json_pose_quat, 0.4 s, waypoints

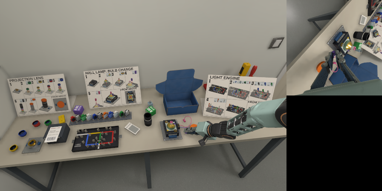R 527 310 75, 54 39 -75, 27 76 59, 11. Base. Camera 7 593 896, 73 -3 -68, -9 -99 -5
{"arm": {"position": [0.527, 0.310, 0.075], "rotation": [0.232, 0.217, 0.909, 0.271], "gripper": 0.011}, "base": [0.000, 0.000, 0.000]}

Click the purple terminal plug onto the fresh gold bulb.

{"arm": {"position": [0.544, 0.327, 0.092], "rotation": [0.129, 0.390, 0.845, 0.343], "gripper": 0.000}}
